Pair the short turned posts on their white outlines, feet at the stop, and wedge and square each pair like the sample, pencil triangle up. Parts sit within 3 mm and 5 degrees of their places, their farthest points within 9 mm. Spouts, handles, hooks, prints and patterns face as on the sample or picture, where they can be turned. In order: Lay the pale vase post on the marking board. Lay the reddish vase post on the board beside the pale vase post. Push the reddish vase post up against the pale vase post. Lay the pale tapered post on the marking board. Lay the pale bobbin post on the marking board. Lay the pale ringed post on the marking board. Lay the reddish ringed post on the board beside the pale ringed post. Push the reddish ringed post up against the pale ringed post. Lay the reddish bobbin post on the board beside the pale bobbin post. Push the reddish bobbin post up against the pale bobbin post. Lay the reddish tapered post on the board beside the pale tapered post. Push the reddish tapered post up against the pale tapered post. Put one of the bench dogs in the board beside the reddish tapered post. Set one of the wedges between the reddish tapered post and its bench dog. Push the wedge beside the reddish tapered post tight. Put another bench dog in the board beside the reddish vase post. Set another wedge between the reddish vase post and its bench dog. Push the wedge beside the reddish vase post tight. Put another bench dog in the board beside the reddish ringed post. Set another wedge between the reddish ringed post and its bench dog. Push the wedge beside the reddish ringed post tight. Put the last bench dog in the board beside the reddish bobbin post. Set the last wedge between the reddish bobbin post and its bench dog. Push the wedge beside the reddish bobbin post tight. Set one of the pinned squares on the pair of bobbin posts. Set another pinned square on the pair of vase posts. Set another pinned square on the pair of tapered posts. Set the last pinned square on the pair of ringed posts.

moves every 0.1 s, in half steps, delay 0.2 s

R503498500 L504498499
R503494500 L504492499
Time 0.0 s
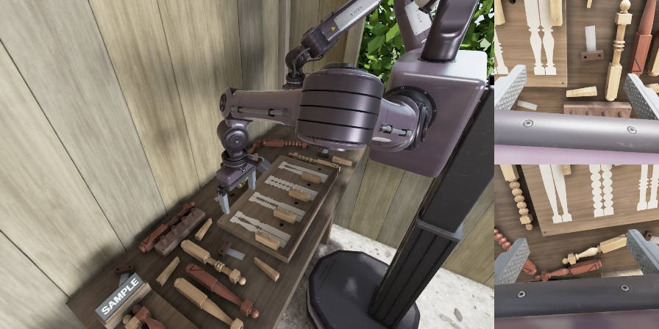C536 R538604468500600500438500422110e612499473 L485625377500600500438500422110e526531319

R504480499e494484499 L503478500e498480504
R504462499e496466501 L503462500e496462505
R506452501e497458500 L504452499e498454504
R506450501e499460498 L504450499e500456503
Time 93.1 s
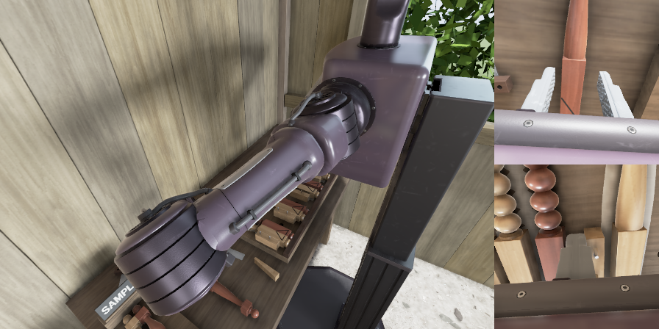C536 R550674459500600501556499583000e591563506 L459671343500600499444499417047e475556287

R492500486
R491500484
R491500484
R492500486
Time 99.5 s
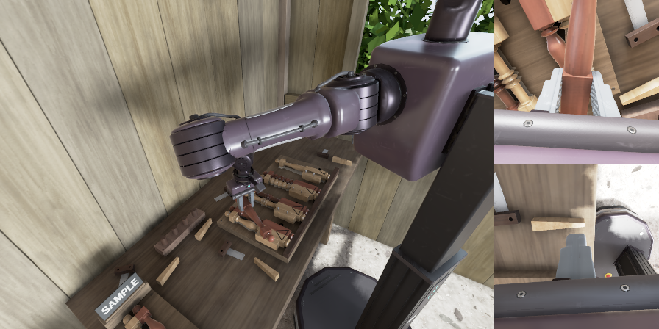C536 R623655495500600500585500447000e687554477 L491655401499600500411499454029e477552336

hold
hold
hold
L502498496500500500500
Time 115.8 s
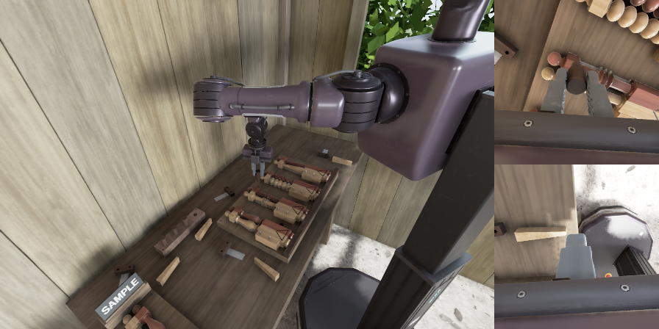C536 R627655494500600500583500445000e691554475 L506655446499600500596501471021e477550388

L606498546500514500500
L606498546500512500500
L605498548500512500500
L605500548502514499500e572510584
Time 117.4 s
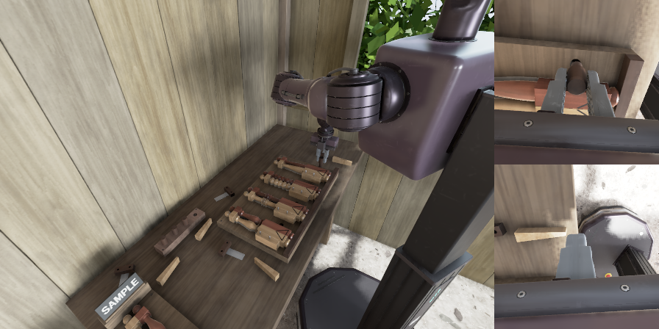C536 R627655494500600500583500445000e691554475 L575667478500600500583500444021e526564434

hold
hold
L497498495
hold
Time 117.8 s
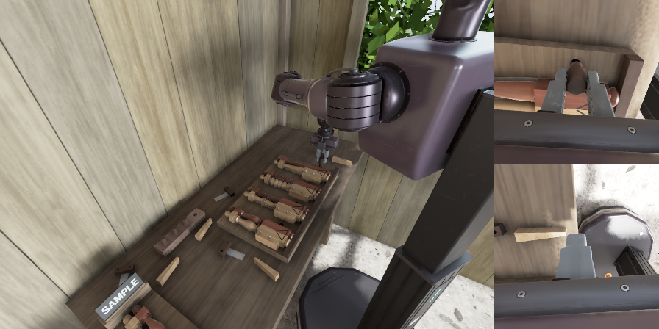C536 R627655494500600500583500445000e691554475 L575667478500600500583500444021e526564434

L497498495
hold
hold
hold
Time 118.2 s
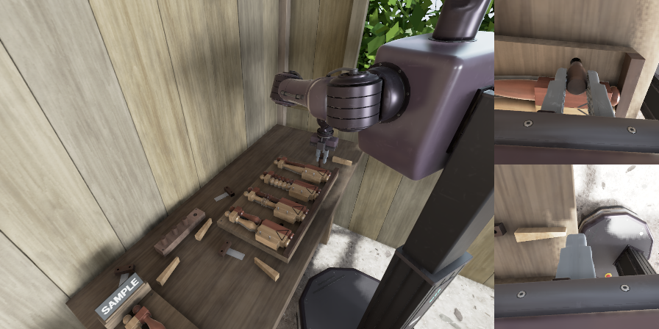C536 R627655494500600500583500445000e691554475 L575667478500600500583500444021e525564433

L500500497
L498506497
L498510497501502502500
L498510497
L499508496
L498508497
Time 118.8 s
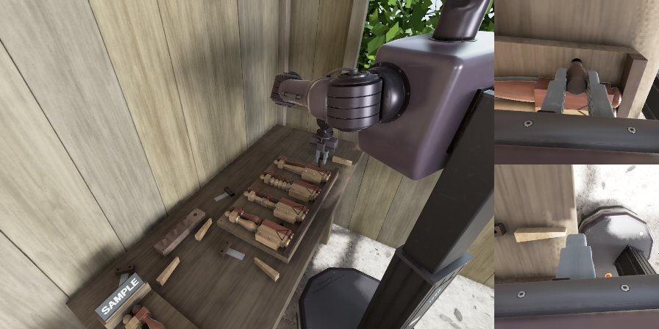C536 R627655494500600500583500445000e691554475 L575669478500600500582500443021e526565433

L498510497
L498510497
L500510497
L500510497
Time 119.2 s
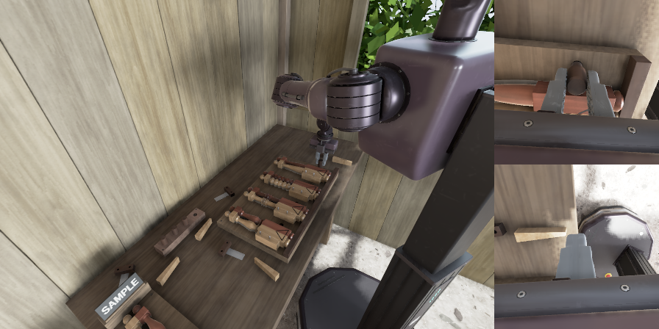C536 R627655494500600500583500445000e691554475 L575671477499600500582501443021e527566433

L500512497
L499512498
L499512498
L500512497
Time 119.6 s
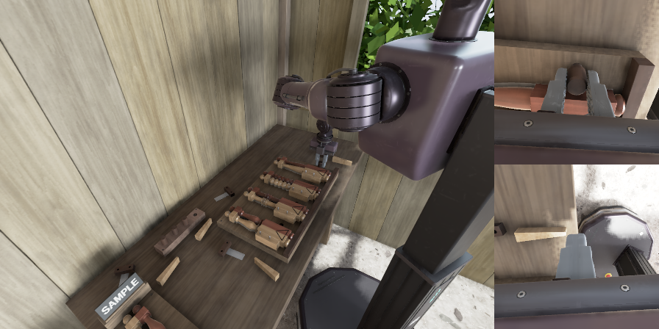C536 R627655494500600500583500445000e691554475 L575673477499600500583501444021e528567433

L500514497
L499514498
L499512498
L499510498
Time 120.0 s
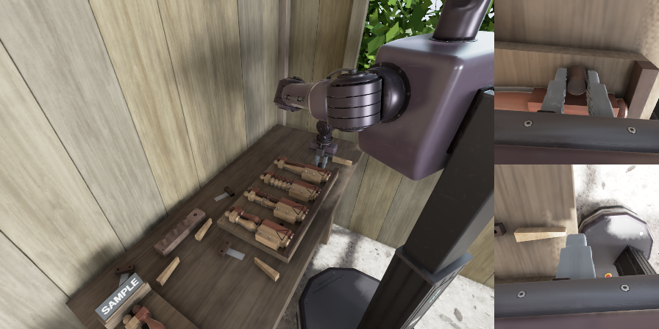C536 R627655494500600500583500445000e691554475 L575676477499600500582501443021e529569433

hold
hold
L499504498
L500500497500500500515
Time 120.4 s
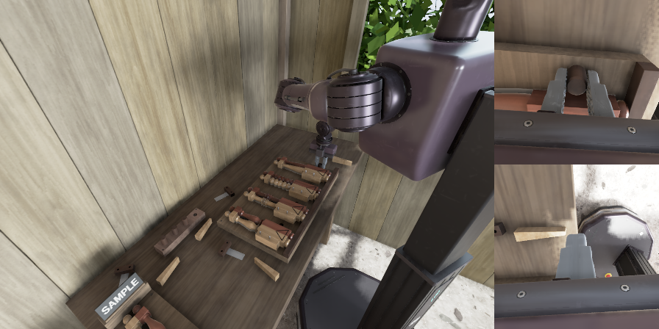C536 R627655494500600500583500445000e690554475 L575676477500600500582500443021e529569433

hold
hold
hold
L498496497
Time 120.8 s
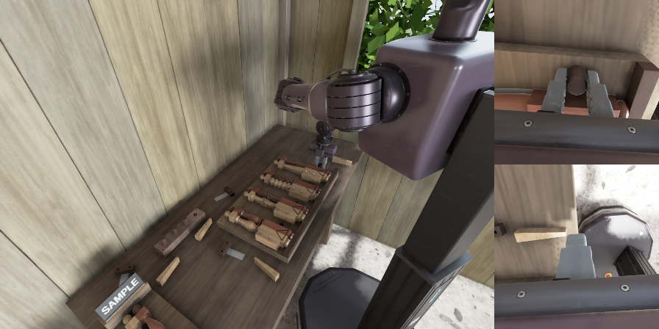C536 R627656494500600500583500445000e691554475 L575676478500600500582500443031e529569433

L498496497
hold
hold
R486502500 L498484497
